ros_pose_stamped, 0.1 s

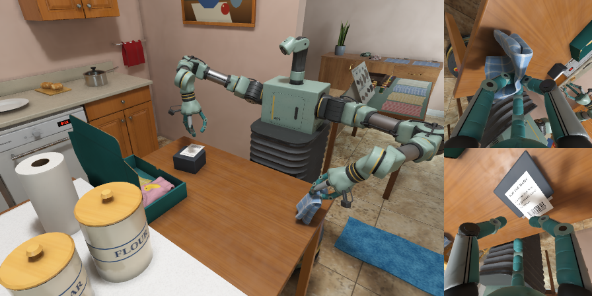R 429 -296 180, 0 17 -98, -87 -48 -9, 45, tips 0 -31 146, 26 15 147, -26 16 146. L 459 286 123, 1 -65 -76, 89 -34 30, 1, tips 0 8 147, 9 -4 148, -7 -4 147. Base. Camera 1216 465 710, -69 -53 -50, -60 80 -1
right_pose: {position: {x: 0.4290, y: -0.2962, z: 0.1799}, orientation: {x: -0.860, y: 0.503, z: 0.043, w: 0.077}}
right_gripper: {position: 0.0454}
right_thumb: {thumb_x: 0.0000, thumb_y: -0.0310, thumb_z: 0.1464}
right_index: {index_x: 0.0264, index_y: 0.0152, index_z: 0.1466}
right_middle: {middle_x: -0.0263, middle_y: 0.0157, middle_z: 0.1463}
left_pose: {position: {x: 0.4586, y: 0.2859, z: 0.1230}, orientation: {x: 0.798, y: 0.492, z: -0.179, w: 0.299}}
left_gripper: {position: 0.0011}
left_thumb: {thumb_x: 0.0000, thumb_y: 0.0081, thumb_z: 0.1469}
left_index: {index_x: 0.0087, index_y: -0.0044, index_z: 0.1476}
left_middle: {middle_x: -0.0069, middle_y: -0.0038, middle_z: 0.1474}
base: {forward: 0.0000, left: 0.0000, turn_left: 0.000}

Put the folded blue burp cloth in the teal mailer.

right_pose: {position: {x: 0.4288, y: -0.2962, z: 0.1801}, orientation: {x: -0.860, y: 0.503, z: 0.043, w: 0.077}}
right_gripper: {position: 0.0448}
right_thumb: {thumb_x: 0.0000, thumb_y: -0.0311, thumb_z: 0.1463}
right_index: {index_x: 0.0262, index_y: 0.0149, index_z: 0.1465}
right_middle: {middle_x: -0.0265, middle_y: 0.0156, middle_z: 0.1465}
left_pose: {position: {x: 0.4646, y: 0.2719, z: 0.1503}, orientation: {x: 0.785, y: 0.548, z: -0.139, w: 0.254}}
left_gripper: {position: 0.0447}
left_thumb: {thumb_x: 0.0000, thumb_y: -0.0230, thumb_z: 0.1243}
left_index: {index_x: -0.0293, index_y: 0.0167, index_z: 0.1116}
left_middle: {middle_x: 0.0299, middle_y: 0.0171, middle_z: 0.1108}
base: {forward: 0.0000, left: 0.0001, turn_left: 0.000}
